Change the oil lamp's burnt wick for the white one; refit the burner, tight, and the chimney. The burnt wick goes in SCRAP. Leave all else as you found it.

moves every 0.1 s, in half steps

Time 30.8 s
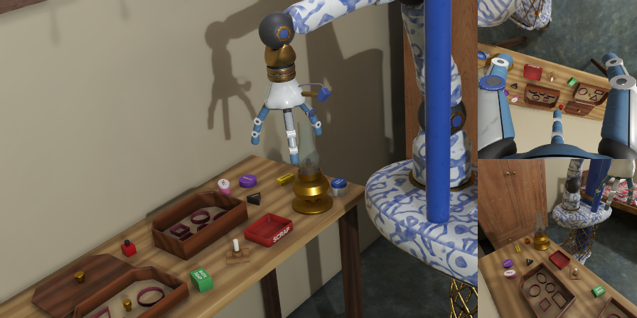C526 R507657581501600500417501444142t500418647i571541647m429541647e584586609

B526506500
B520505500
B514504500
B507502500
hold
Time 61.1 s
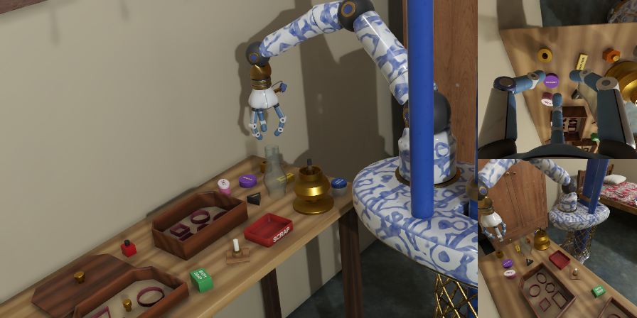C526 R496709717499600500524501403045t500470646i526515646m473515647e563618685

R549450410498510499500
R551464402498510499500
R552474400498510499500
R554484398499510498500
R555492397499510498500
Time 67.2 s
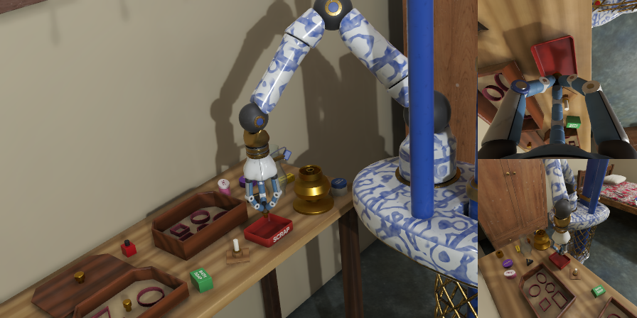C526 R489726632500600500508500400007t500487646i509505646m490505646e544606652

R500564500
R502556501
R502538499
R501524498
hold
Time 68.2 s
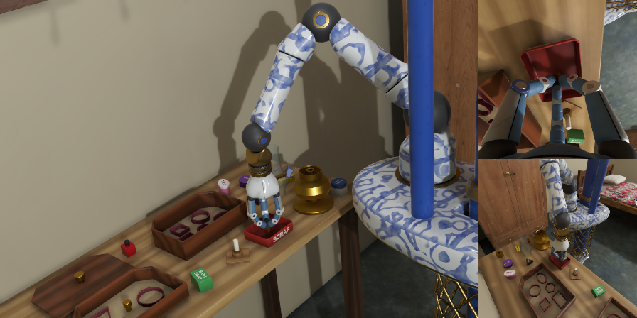C526 R489738632500600500508500400007t500487646i510505646m490505646e537612652

Rt500499500i501500500m499500500
R500498500t500499500i501501500m499501500
R500494500t500498500i501501500m499501500
R500484500t500498499i502501499m498501499
R500472500t500494500i505503500m494504500
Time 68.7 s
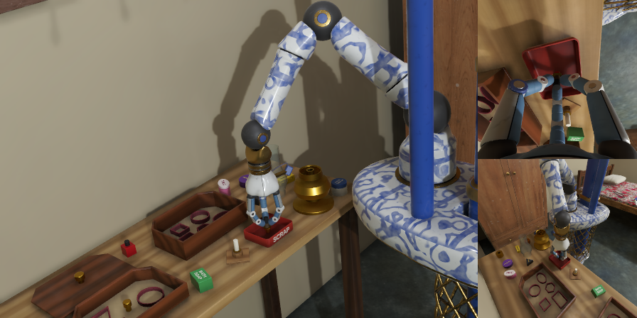C526 R489735632500600500508500400013t500484646i512507646m488507646e538611652

R502454501t500493500i507504500m493504500
R499444498t500495500
R484450481t500498500
R465466462m498501500
R442484437
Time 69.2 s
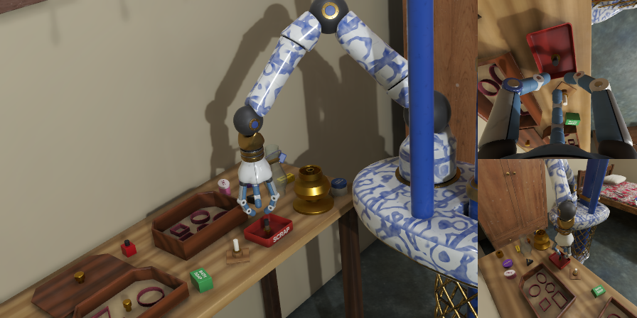C526 R484724626500600500508500400027t500478646i518511646m481510647e542607650

R428496421
R427508418
R436514429
R457516451
R474516472
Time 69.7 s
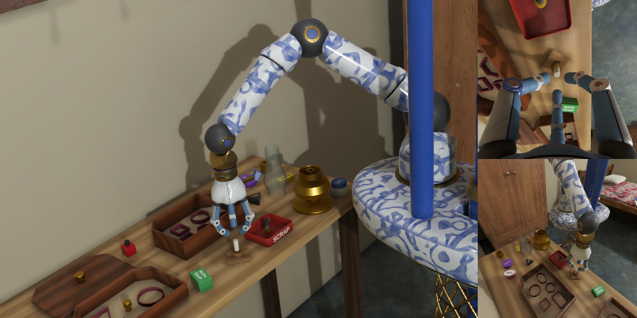C526 R468726609501600500508500400027t500478646i519511646m481511647e528618641

R489510489
hold
hold
hold
R505504505
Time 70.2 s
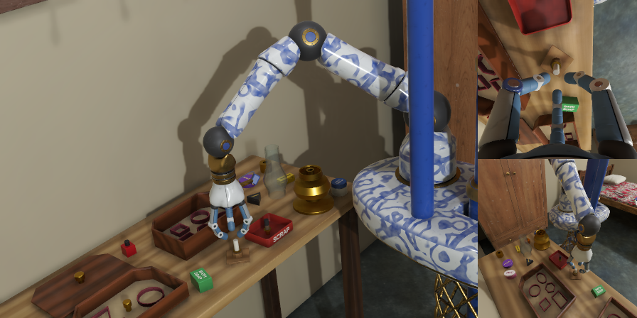C526 R467727608500600500508500400027t500478646i519511646m481511647e527619640

R508510508
R506514508
R503518505
R501526502
R501532502
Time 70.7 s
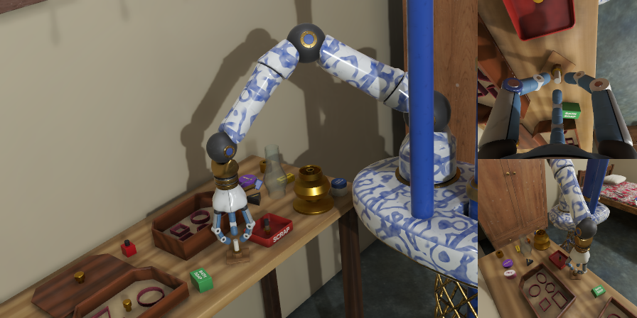C526 R468733610500600500508500400027t500478646i519511646m481511647e526621640

R502530501
R500522500
R500510500
hold
hold
Rt500502500i498499500m503499500
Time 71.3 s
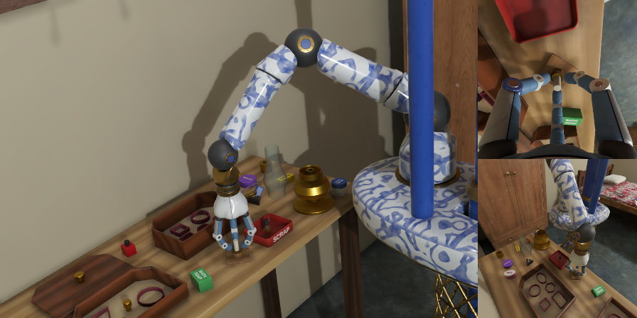C526 R468737610500600500508500400027t500478646i519511646m481511647e524623640

Rt500504500i496498500m504498500
Rt500504500m504498500
R500500500t500504500i496498500m504497500
Rt500504500i496498500m504497500
Rt500504500i496498500m504497500
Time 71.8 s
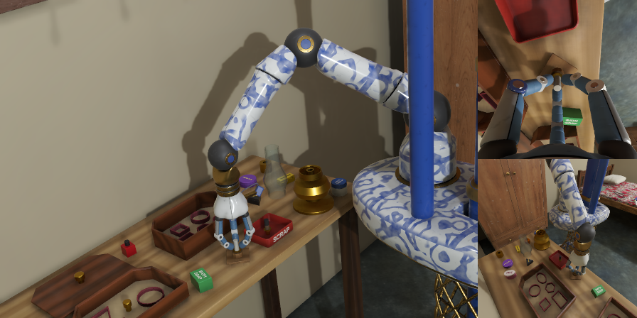C526 R468737610500600500508500400015t500484646i513508647m487507647e524623640

Rt500504500i496498500m505498500
Rt500504500i496497500m505498500
Rt500504500i496497500m505497500
Rt500502499i496498498m504497498
Rt500507496i490494494m510494493
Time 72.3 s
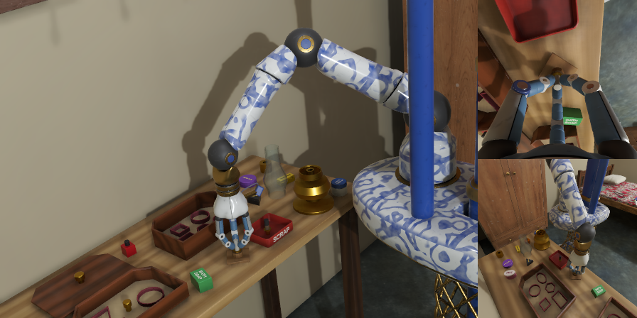C526 R468737610500600500508500400009t500487647i511506647m489506648e524623640

Rt500512493i484491489m516491488
R500498500m517491489
R500486500m516492490
R500468500
R502442501
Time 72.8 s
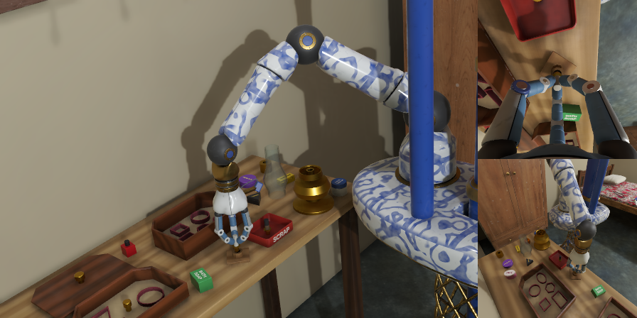C526 R468732610500600500508500400007t500488646i510506646m490505646e525621640

R502424501
R503424503
R510436511
R529446531
R552454553
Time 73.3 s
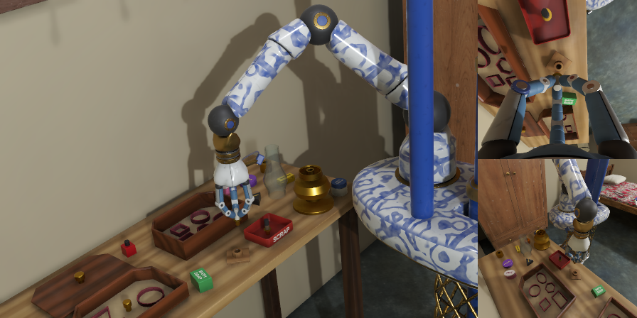C526 R473715614499600500508500400007t500488646i510506646m490505646e535611642

R571460575
R581468586
R586474589
R589478592
R589482592
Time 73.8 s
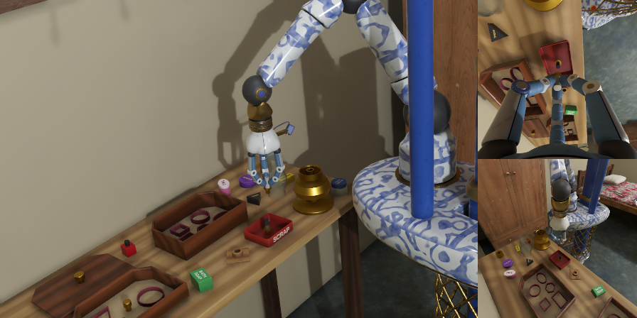C526 R495707637499600500508500400007t500488646i510506646m490505646e557597650

R589486592
R591488595
R589492592
R581496584
R570500572
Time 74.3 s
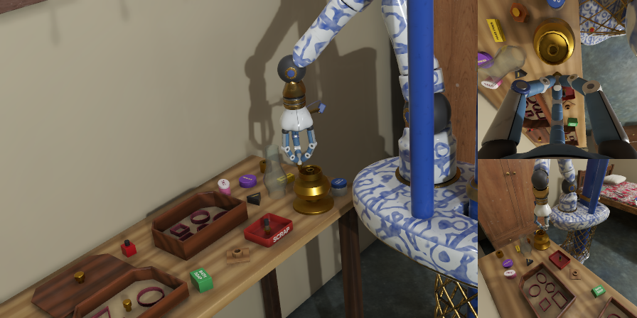C526 R518705660499600499508499400007t500488646i510506646m490505646e577589648

R549506550
R527510530
R511506513
R503502503
hold
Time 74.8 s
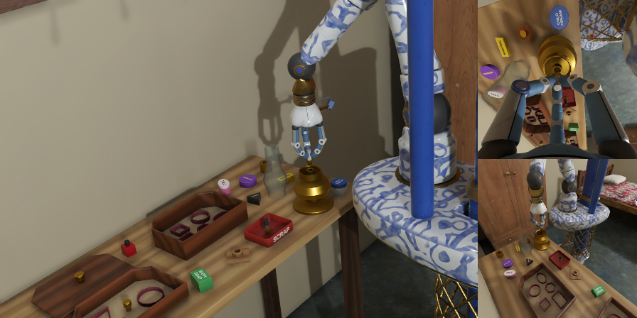C526 R523706665500600499508499400007t500488646i510506646m490505646e581588648

hold
R500506500
R500514500
R500518500
R500520500
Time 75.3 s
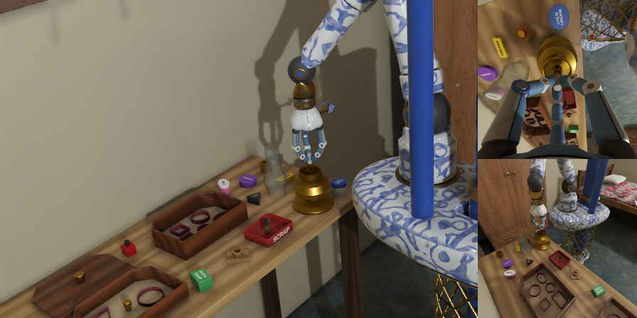C526 R523709665500600499508500400007t500488646i510506646m490505646e579589650

R500518500
R498518499
R500516500
R500514500i485491490m515492491
R500508500
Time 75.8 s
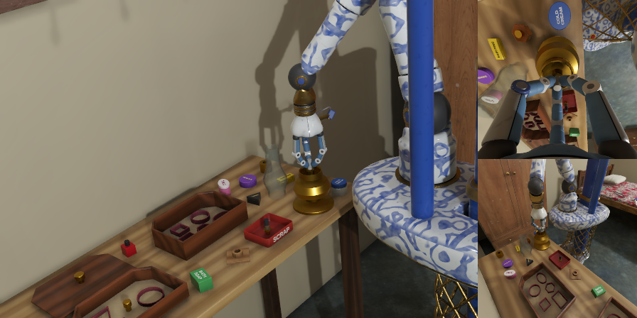C526 R523714665500600500508500400006t500488646i510506646m490505646e577591654

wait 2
Rt500506497i492495496m508496496
R502500501t500499500i499500500m501500500
R502498501i501500500m499500500
R500496500t500499500i501501500m499501500
R500488500t500498499i502501499m498501499
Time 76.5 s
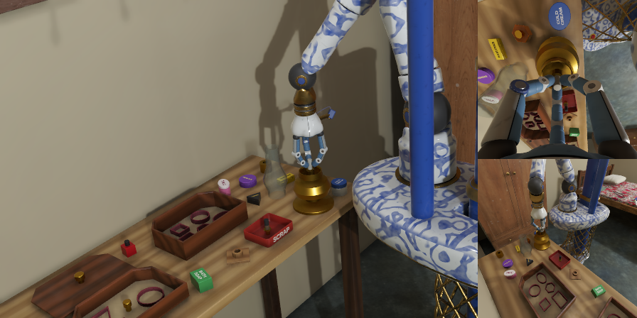C526 R523713665500600500508500400010t500486646i512507647m489506647e577591653

R500476500t500497499i502501499m498501499
R499460502t500491500i508504500m492505500
R495450509t500486501i512507501m488508501
R485454531t500483501i515509501m484510501
R473464555500496500500i512507500
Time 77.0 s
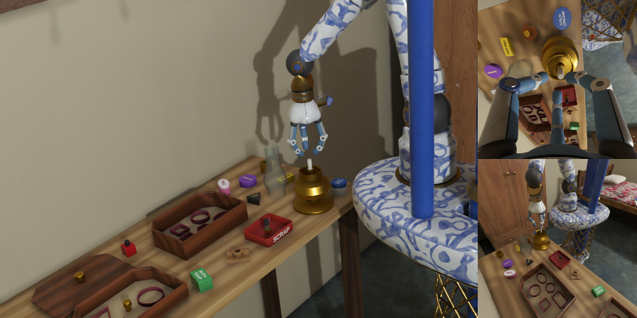C526 R522703668500600500508500400037t500472646i522513647m478513647e581588648

R457476582500494500500t500493500
R447486598500492500500
R445500605500490500500i502501500
R445510605502490501500
R445520605502490501500
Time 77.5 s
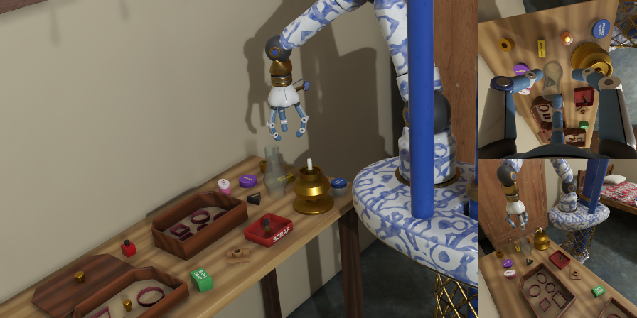C526 R509701693500600499515499401053t500465646i530517646m470517647e575598667

R445530603502490501500
R448542600502490501500
R450552594504490501500
R455568585504490501500
R460580574504490501500
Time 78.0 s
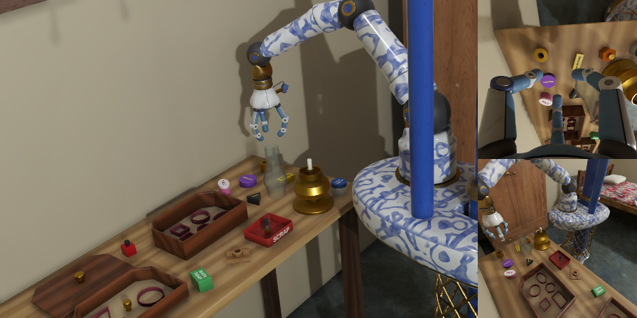C526 R496713719501600499525499403053t500465646i530517646m470517647e562619685

R471584554501492502500
R483580533
R492560514504498501500
R495538503504498501500
R498518499
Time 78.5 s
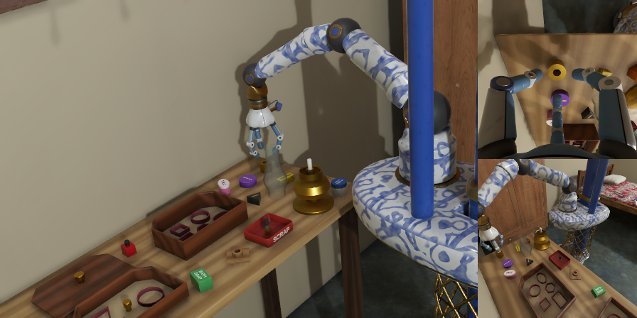C526 R491730727500600500529500404053t500465646i530517646m470517647e555634691

hold
hold
hold
R500508500
R498518499
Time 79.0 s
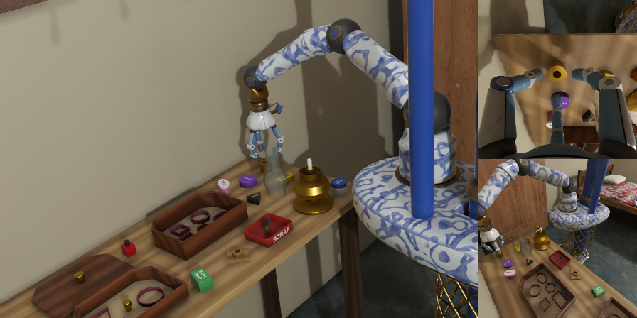C526 R491732727500600500529500404053t500465646i530517646m470517647e555634691

R498532499
R500540500
R500536500
R500524500
R500512500
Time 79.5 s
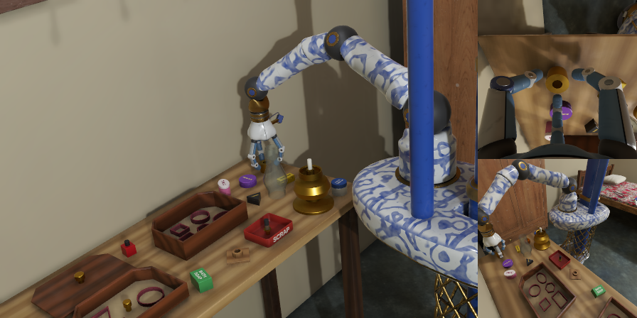C526 R491740728500600500529500404053t500465646i530517646m470517647e554639692

hold
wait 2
Rt500505500i496498500m505497499
hold
Ri496498500m505497500
Rt500504500i496498500m504498500
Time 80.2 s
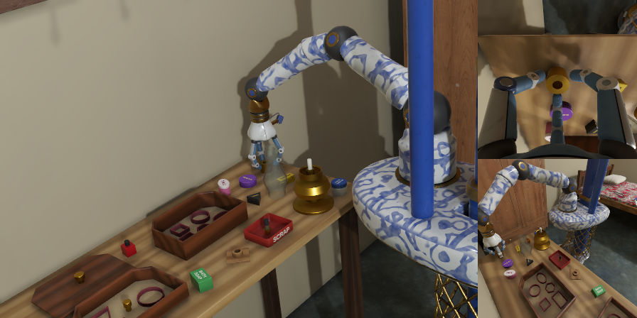C526 R491740728500600500529500404044t500470646i527515646m475515646e554640692

Rt500504500i496498500m504498500
Rt500504500i496498500m504498500
Rt500504500i496498500m504498500
Rt500504500i496498500m504498500
Rt500503499i496497498m505497498
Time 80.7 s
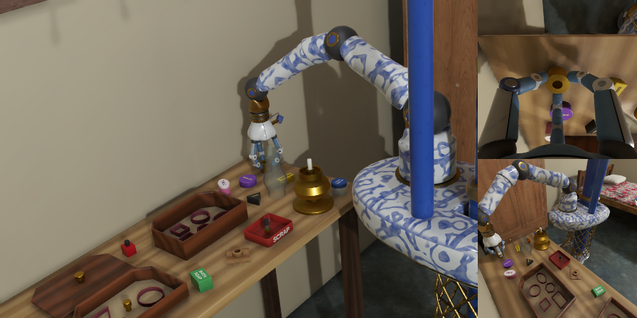C526 R491740728500600500529500404035t500475647i522513647m478513647e554639692

Rt500512495i485491493m516491492
Rt500520490i475485485m526485484
Rt500523489i472484483m528484482
R500492500
R500482500
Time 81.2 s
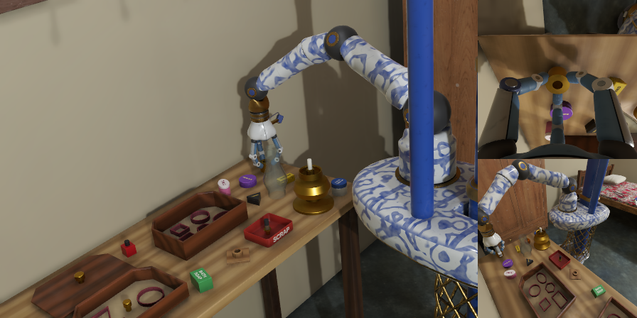C526 R491740728500600500529500404031t500476646i521512646m480512646e554639692

R501462498500498500500e513482499
R503440497500494500500
R507418489500482500500
R512400478500464500500
R519396461498452499500
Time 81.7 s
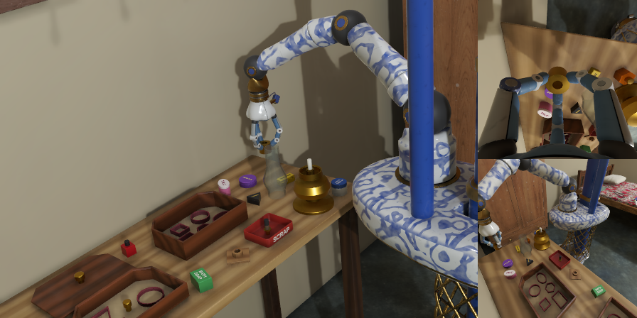C526 R493720724499600501546501411031t500476646i521512646m481512646e559629690

R528402448499446498500
R536414435501442498500
R541428422500442500500
R547442411498442499500
R551456404499442498500i472485483m526483483e560444462
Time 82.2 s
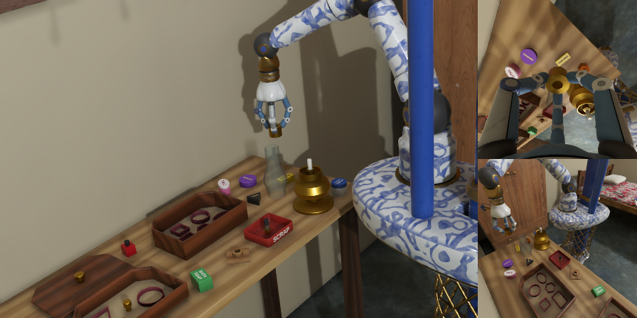C526 R503700704499600501585501447031t500476646i521512646m480512646e573609681

R552470400499442498500e564462476
R554480398496442499500e570480494
R554490398496444499500e572498511
R555498397498444499500e566514524
R551506404498452499500e555528533
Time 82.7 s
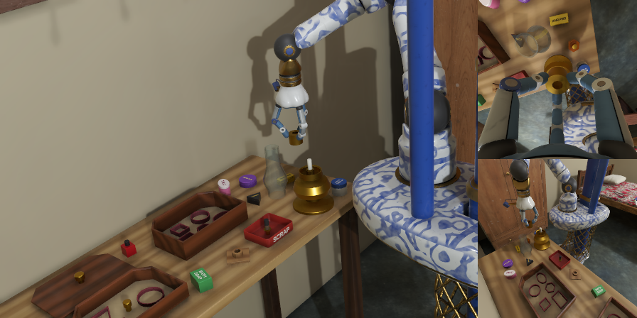C526 R517697677500600501600501496031t500476646i521512646m480511646e591604678

R543512418498466499500e539536539
R531516440496480499500e522534535
R519516461e507526527
R510512480e502518517
Re500510508
